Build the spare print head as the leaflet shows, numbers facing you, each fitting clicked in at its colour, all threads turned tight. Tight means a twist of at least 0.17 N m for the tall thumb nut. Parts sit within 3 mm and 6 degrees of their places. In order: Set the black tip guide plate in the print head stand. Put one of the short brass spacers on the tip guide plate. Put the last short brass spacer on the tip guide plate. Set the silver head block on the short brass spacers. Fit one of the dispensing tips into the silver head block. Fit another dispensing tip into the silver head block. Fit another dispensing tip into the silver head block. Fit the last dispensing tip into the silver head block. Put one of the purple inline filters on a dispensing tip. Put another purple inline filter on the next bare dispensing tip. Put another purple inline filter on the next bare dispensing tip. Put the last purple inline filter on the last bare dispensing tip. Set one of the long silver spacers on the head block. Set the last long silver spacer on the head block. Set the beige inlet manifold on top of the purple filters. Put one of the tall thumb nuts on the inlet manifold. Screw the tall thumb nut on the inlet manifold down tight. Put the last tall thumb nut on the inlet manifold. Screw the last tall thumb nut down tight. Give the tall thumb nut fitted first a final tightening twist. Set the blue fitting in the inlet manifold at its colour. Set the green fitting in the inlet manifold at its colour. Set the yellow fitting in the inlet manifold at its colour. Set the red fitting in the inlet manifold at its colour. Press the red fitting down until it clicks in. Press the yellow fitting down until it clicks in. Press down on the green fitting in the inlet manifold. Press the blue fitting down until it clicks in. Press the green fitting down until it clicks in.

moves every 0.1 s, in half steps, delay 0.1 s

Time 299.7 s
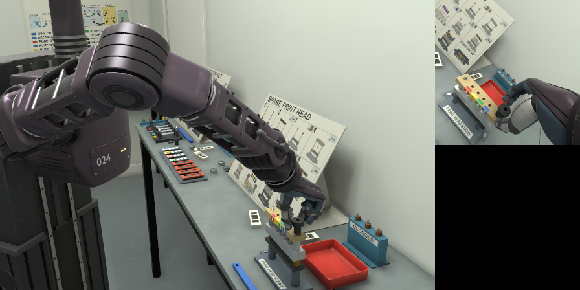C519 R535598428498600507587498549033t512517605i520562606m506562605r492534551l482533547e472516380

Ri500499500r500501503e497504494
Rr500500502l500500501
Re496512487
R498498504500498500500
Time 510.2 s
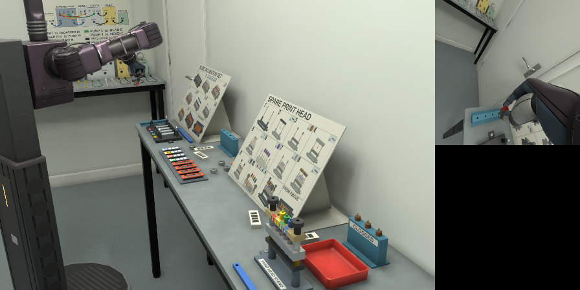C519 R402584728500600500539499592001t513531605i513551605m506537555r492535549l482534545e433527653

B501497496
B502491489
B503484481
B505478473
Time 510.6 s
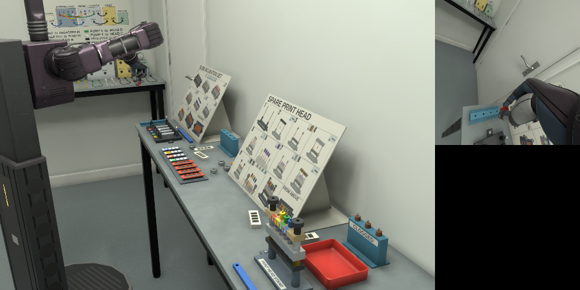C519 R406584726501600500541500591001t513531605i513551605m506536556r492535549l482534545e435527651

B506472465
B507466458
B507460451
B508455445
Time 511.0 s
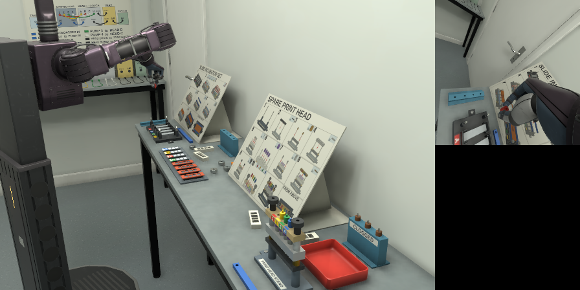C519 R429584711501600500551500586001t513531605i513551605m506536556r492535549l482534545e448527634

B509451439
B510446434
B510442428
B510438425
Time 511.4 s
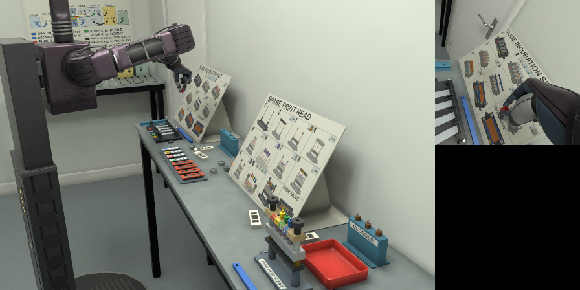C519 R463584679501600500566500575001t513531605i513551605m506536556r492535549l482534545e467527602

B510436422
B510434419
B511432416
B511433417
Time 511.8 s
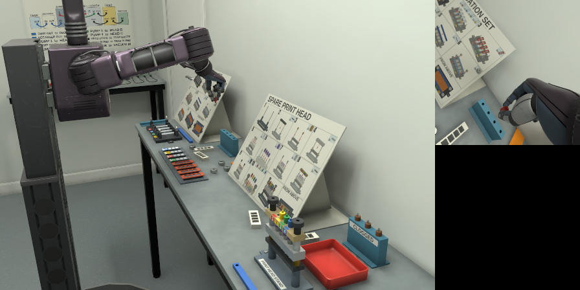C519 R501584624500600500584500555001t513531605i513551605m506536556r492535549l482534545e484527543

B511431415
B510431415
B511432417
B511435420
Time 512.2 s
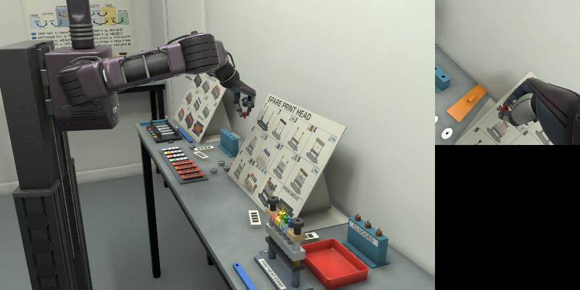C519 R520584572500600500594500535001t513531605i513551605m506536556r492535549l482534545e486527504

B510436422
B510439425
B510443430
B509447434
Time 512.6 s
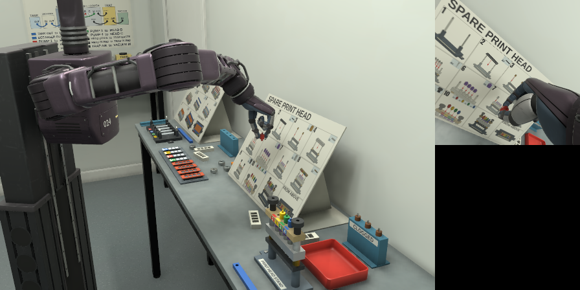C519 R526584515500600500599500513001t513531605i513551605m506536556r492535549l482534545e478527455

B508451439
B508456445
B508461451
B507466459
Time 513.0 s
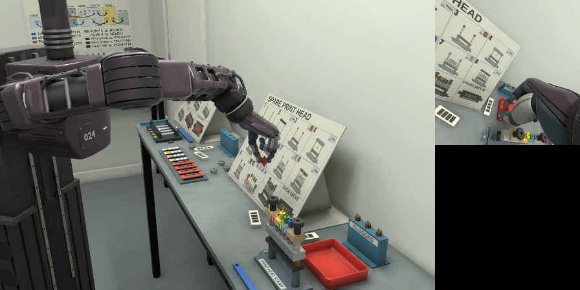C519 R522584467501600500600499493001t513531605i513551605m506536556r492535549l482534545e461527414

B506472466
B504478473
B503485481
B502492489
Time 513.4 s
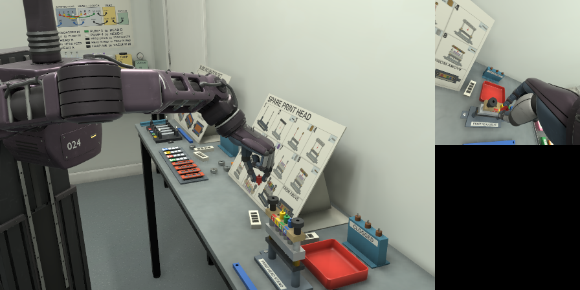C519 R517584448500600500599500486001t513531605i513551605m506536556r492535549l482534545e453527401

hold
hold
hold
hold
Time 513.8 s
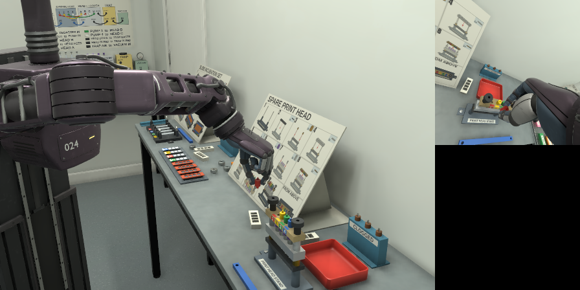C519 R517584446500600500599500484001t513531605i513551605m506536556r492535549l482534545e451527398

hold
hold
hold
R507504505500492500500
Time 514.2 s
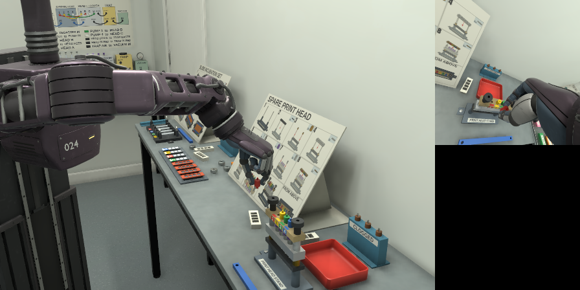C519 R517584446500600500599500484001t513531605i513551605m506536556r492535549l482534545e451527397

R515508505500484500500
R522512504500476500500
R527512503500470500500
R527514503500464500500
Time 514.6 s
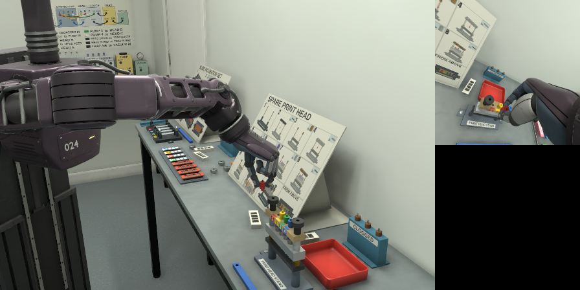C519 R520586446500600500600500496001t513531605i513551605m506536556r492535549l482534545e451529397

R525516504500462500500
R524514505499464499500
R521514505500468500500t501505499i501495499r500500501l500500501
R518516505500472500500
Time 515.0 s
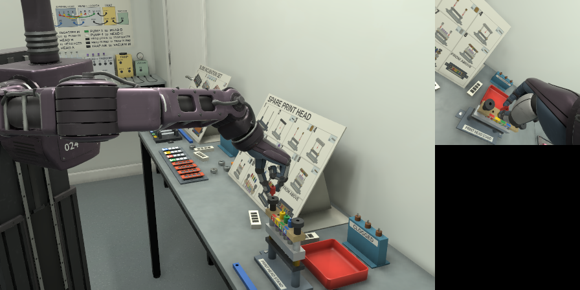C519 R525589446500600500598500520001t513531605i513551605m506536556r492535549l482534545e452534397

R514518503500478500500
R510524502500486500500e504512504
R506530503500492500500t500504498e503514503
R503532503
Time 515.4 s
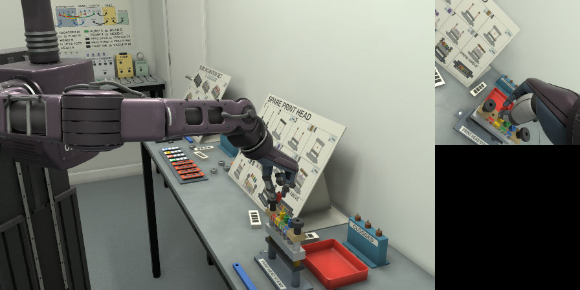C519 R528593446500600500594500533001t513531605i513551605m506536556r492535550l482534546e453537398

R500528503
R499518501
hold
hold
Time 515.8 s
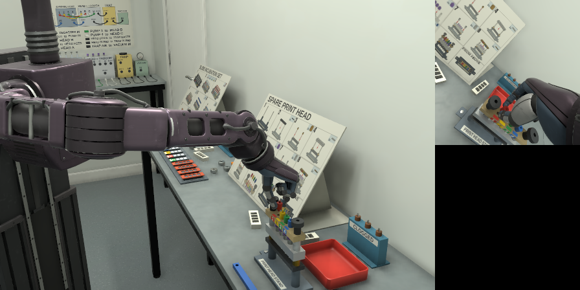C519 R528598447500600500594500534001t513530604i513551605m506536556r492535550l482534546e454540398

hold
R500498503500500497500
R499498501502500493500
R496500501505500490500
R496500501505500487500
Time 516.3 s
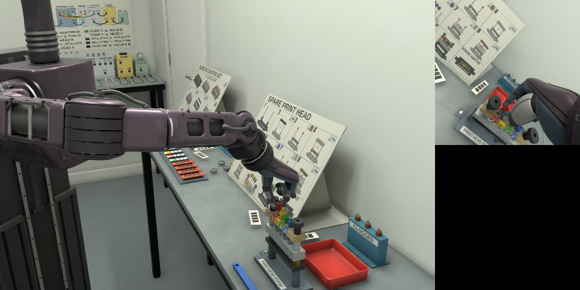C519 R528598447502600500594498534001t513530604i513551605m506536556r492535550l482534546e454541398

R497500503505500490500
R497502503503500492500
R497508503
R498514504
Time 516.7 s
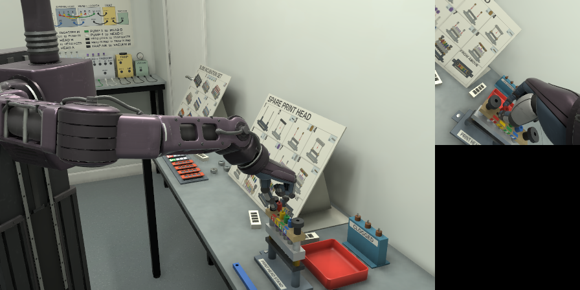C519 R528599446509600504594491534001t513530604i513551605m506536556r492535550l482534546e452543395

R500516503
R500514503
hold
hold
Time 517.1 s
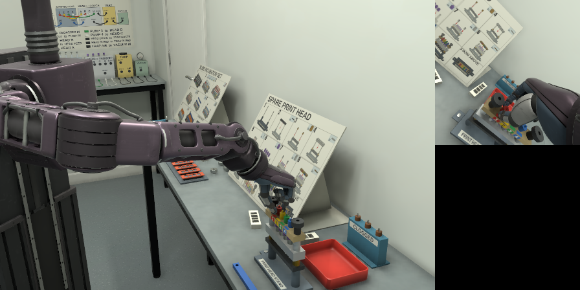C519 R528601446509600504594490534001t513530604i513551605m506536556r492535550l482534546e452544395

hold
Rt501503499i500497499
Rt500501500i500499500
Rt500499500i500501500
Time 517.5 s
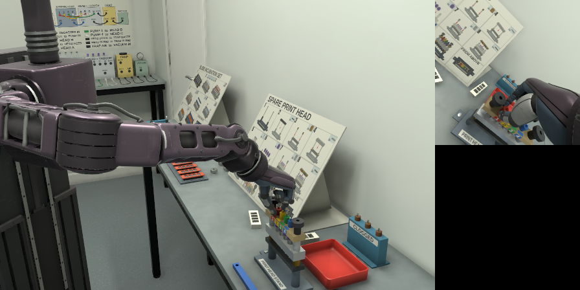C519 R528601446509600504594490534001t513530604i513551605m506536556r492535550l482534546e452544395

Rt500497500i500503500
Rt500495500i500505500
Rt500486500i500512500m500500502r500500502l500500501
Rt500488500i500510500m500500504l500499502
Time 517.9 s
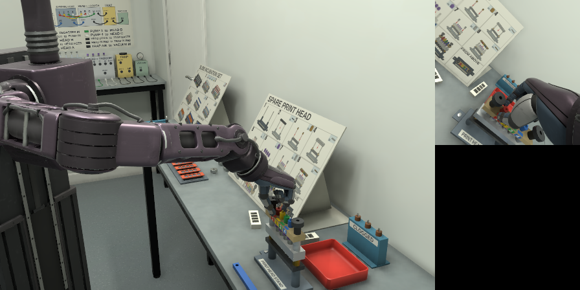C519 R528601446509600504594490534007t513526604i513555605m506536557r492535550l482534546e452544395

Rt500492500m499500505l500499503
R497500503r500500502
Rl500499502
Ri499500500m500500501l500500501
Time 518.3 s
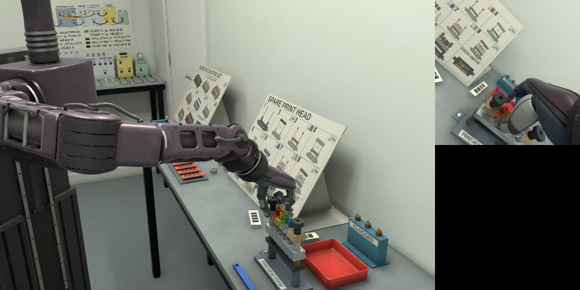C519 R528602446509600504594490534022t513516604i513563605m505536562r492535553l482533549e452545395

Rr500500501
Rr500499501
hold
R500496503
R500484503r500499501
R500470503
R504466504500500503500
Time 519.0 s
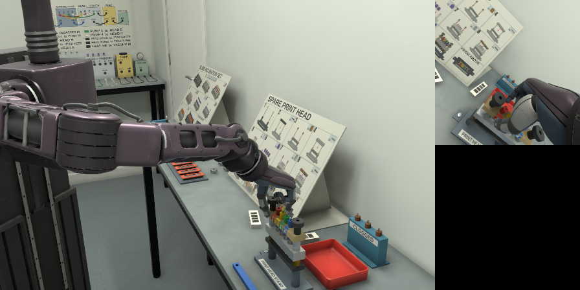C519 R528600446509600504594490534022t513515605i512564605m505536562r492534555l482533550e452543395

R512472508497500506500
R522484509494500511500
R528492513494500514500e528482542
R525498512495500513500
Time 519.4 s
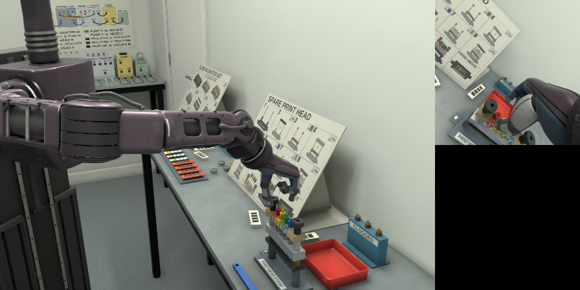C519 R530596447505600502594494534022t513515605i512564605m505536562r492533555l482533550e454541398

R519502512495500510500
R510504507
hold
hold
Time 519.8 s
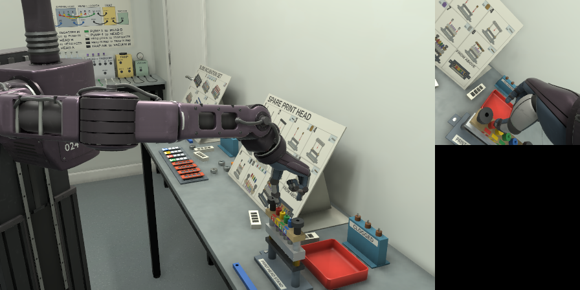C519 R534596449498600499594502534022t513515605i512564605m505536562r492533555l482533550e458540404

hold
R497504500
R497508500
R497510500
R499508501
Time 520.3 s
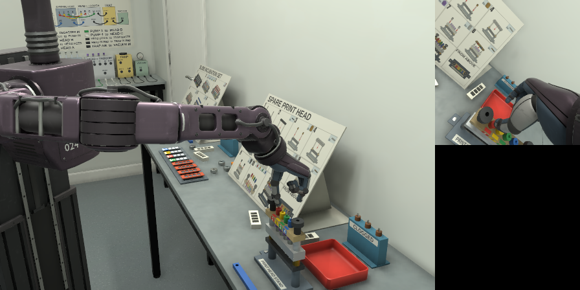C519 R534597448498600499594502534022t513515605i512564605m505536562r492533555l482533550e458540404

R499508501
R500510503
R500514503
R500516503
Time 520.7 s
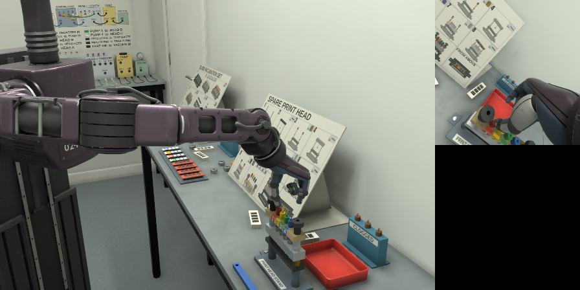C519 R534598448498600499594502534021t513516604i512564605m505536562r492533555l482533550e458541404

hold
R500516500
Rt501499501
hold
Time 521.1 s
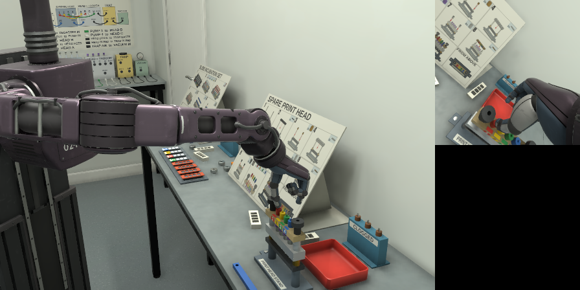C519 R534598448498600499594502534021t512516604i512564605m505536562r492533555l482533550e458541404

hold
R501518501t501498501
R501522501
R501526501
R501528499t502498501
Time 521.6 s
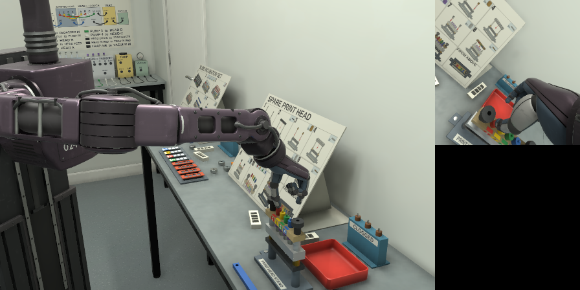C519 R533598449498600499594502534021t512516604i512564605m505536562r492533555l482533550e458541405

R501528499
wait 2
R501516499t503497501
R501506499
R503494497t503497501
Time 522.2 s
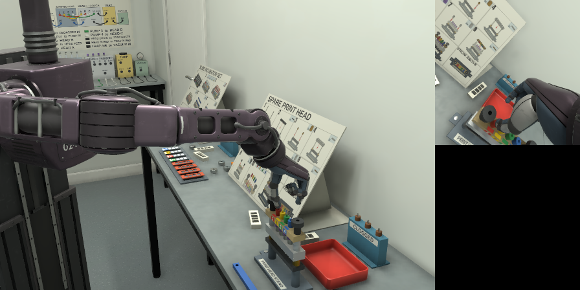C519 R533598448498600499594503534021t512516604i512564605m505536562r492533555l482533550e458541405

R503486494t503497501
R505486487
R507490480t499500500
R505502482t498502499
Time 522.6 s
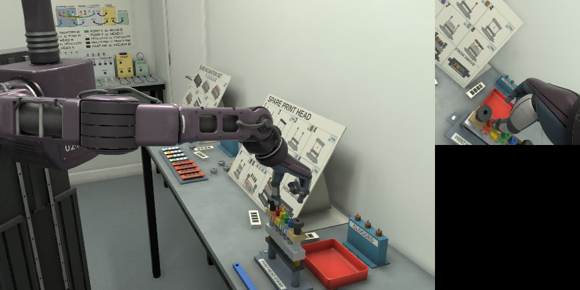C519 R534596447498600499594502534024t515513605i512564605m505536562r492533555l482533550e457541404

R503510489
R500512497
R500512500
R499510501
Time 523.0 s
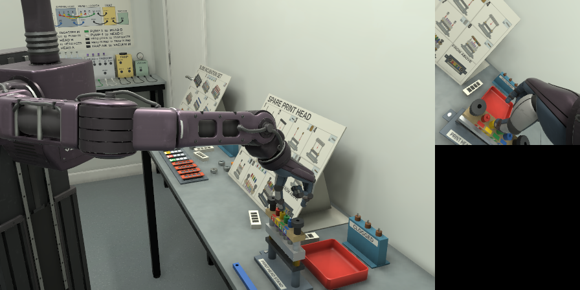C519 R535598444498600499594502534022t513515604i512564605m505536562r492533555l482533550e457542403

R499514501
R500518503t499500501
R500522503
R501524501
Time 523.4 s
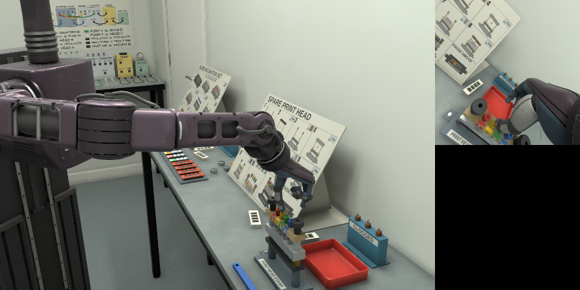C519 R535598444498600499594502534021t513516604i512564605m505536562r492533555l482533550e457543403

R501528501t500499501
R503528500
Rt501498501
hold
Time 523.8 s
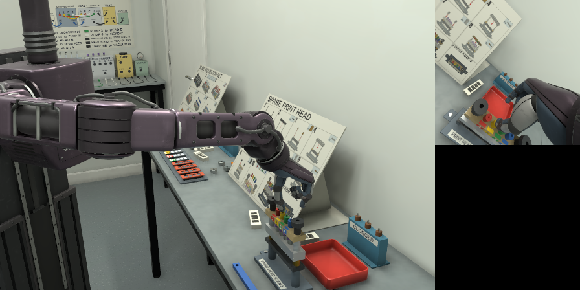C519 R535598444498600499594502534021t511517604i512564605m505536562r492533555l482533550e458543404

R501528499
Rt502497501
hold
hold
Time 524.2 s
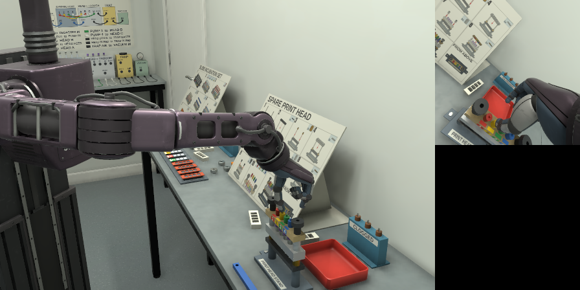C519 R535598444498600499594502534021t512517604i512564605m505536562r492533555l482533550e458543404

R503514500
R501502499t502497502e496490496
R505492493t502496502e495486494
R505486487e499490496
R505490482
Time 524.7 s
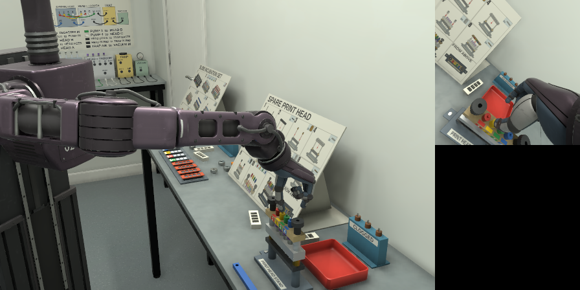C519 R535598444497600499594503534022t514515605i512564605m505536562r492533555l482533550e457541403

R505498479t499501499
R503506486t499502499
R502510496t499502499
R500512503
